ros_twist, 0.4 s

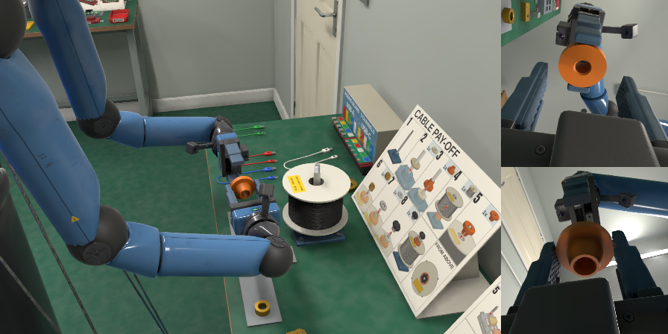R 415 47 980, -11 99 0, -99 -11 1, 55. L 410 101 981, 11 -99 0, 0 0 100, 72. Base. Camera 325 -858 1630, 10 83 -54, 99 -14 -4

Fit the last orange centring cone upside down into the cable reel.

right_twist: {linear: {x: 0.000, y: 0.000, z: 0.000}, angular: {x: 0.00, y: 0.00, z: 0.00}}
right_gripper: {position: 0.045}
left_twist: {linear: {x: 0.002, y: -0.029, z: -0.002}, angular: {x: 0.00, y: 0.00, z: 0.00}}
left_gripper: {position: 0.072}
cmd_vel: {linear: {x: 0.000, y: 0.000}, angular: {z: 0.000}}
